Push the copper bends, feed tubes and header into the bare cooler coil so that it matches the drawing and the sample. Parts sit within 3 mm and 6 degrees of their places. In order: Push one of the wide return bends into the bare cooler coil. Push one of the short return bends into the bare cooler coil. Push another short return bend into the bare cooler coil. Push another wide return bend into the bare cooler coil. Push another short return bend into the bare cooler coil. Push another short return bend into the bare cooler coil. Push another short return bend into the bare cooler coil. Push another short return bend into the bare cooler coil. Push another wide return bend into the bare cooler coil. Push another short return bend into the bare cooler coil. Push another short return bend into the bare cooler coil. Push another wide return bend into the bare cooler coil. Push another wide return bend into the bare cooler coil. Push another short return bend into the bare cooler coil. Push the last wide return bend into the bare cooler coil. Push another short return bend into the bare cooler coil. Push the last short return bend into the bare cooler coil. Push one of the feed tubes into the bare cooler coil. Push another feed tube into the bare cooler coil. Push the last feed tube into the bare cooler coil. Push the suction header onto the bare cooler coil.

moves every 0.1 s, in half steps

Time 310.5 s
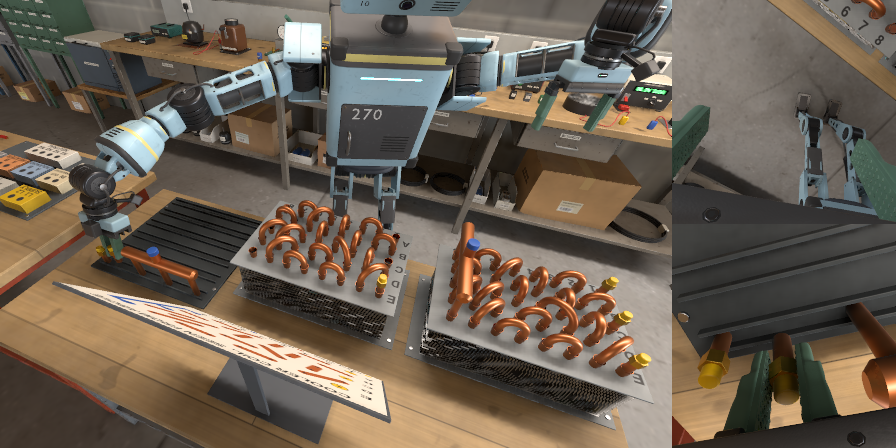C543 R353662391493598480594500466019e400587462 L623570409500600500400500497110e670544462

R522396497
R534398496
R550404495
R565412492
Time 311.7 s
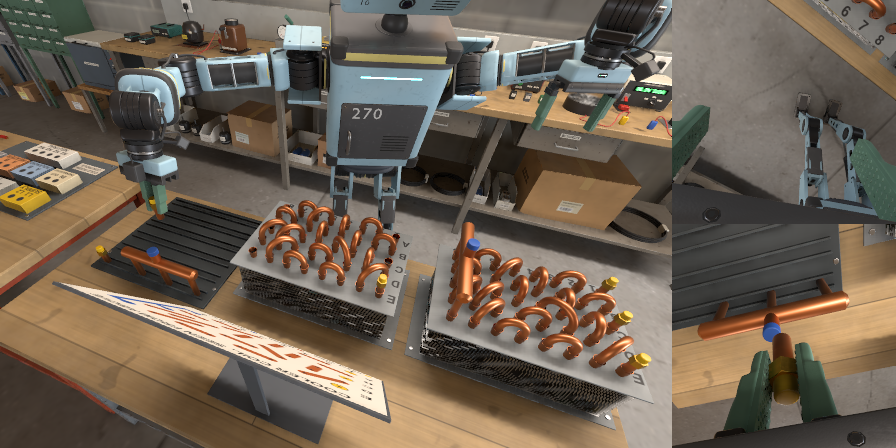C543 R402618385493598480594500466019e395573471 L623570409500600501400500497110e670543462

R609484487
R609490487e517498455
R609496487
R609498487
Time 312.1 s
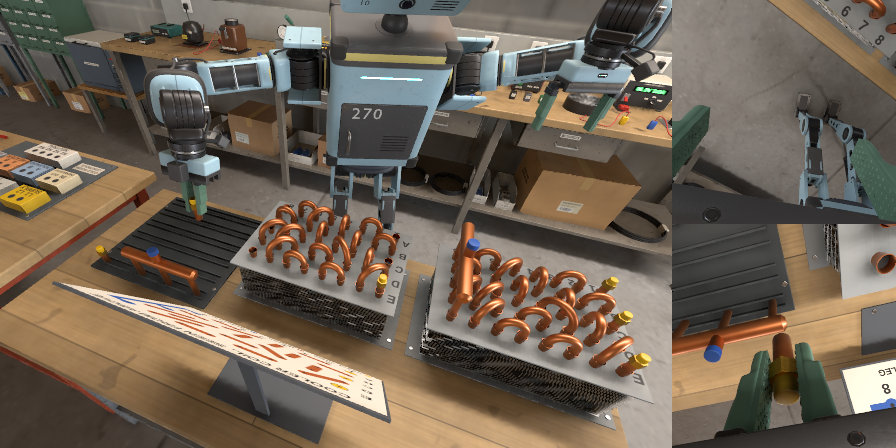C543 R426616382493598480594500466019e399573462 L623570409500600501400500497110e670543462

R609500487
R609502487
R611502487
R611500487e547500433
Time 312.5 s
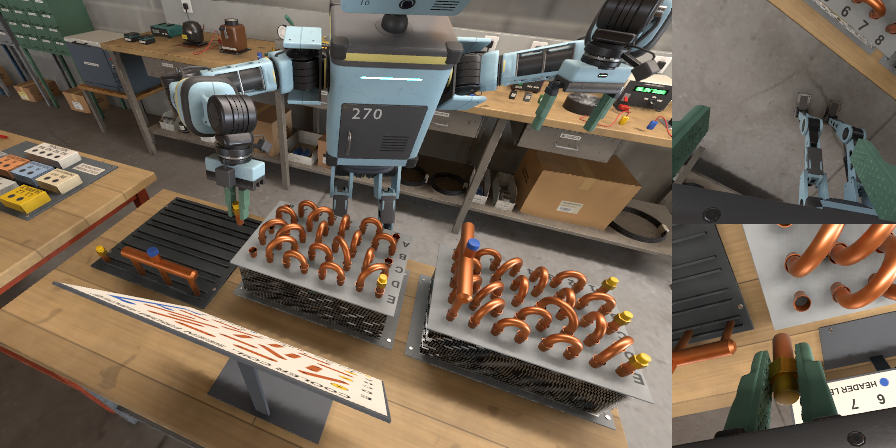C543 R450616379493598480594500466019e406575449 L623570409500600500400500497110e670543462

R609498487e550496435
R609498489
R609500487
R609502487
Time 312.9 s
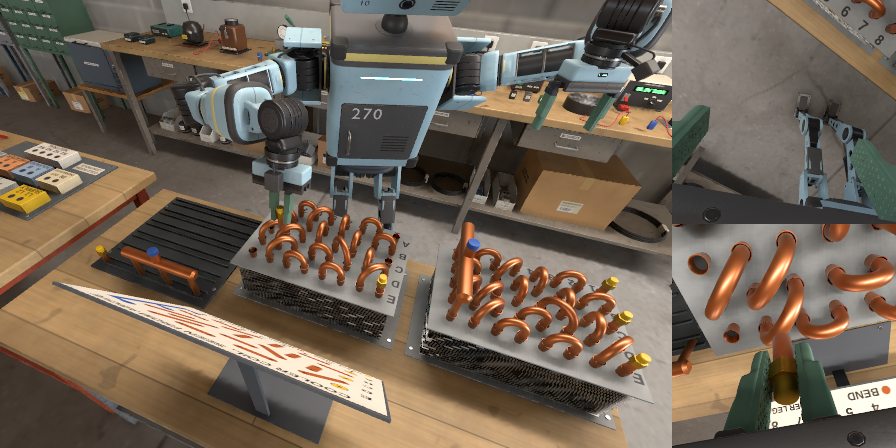C543 R473616376493598480594500466019e419575435 L623570409500600500400500497110e670543462

R609500487
R609498487
R611498489
R611500489
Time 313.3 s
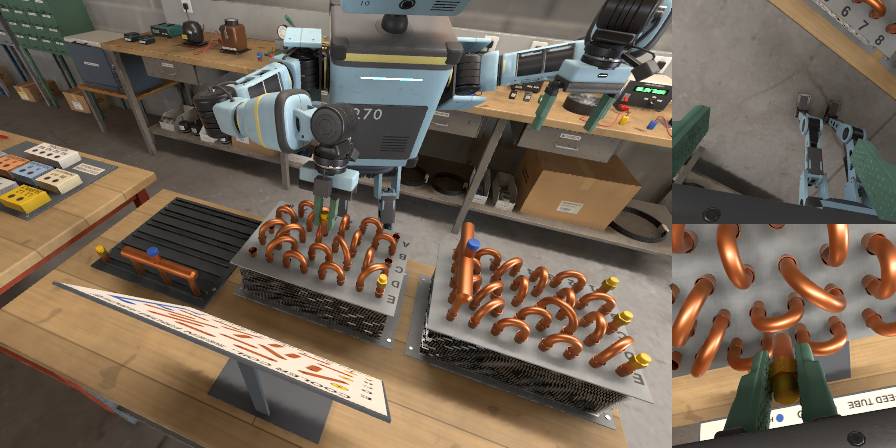C543 R494616374493598480594500466019e436575422 L623570409500600500400500497110e670544462

R609500487
R609502487e594490466
R607510489
R601520489
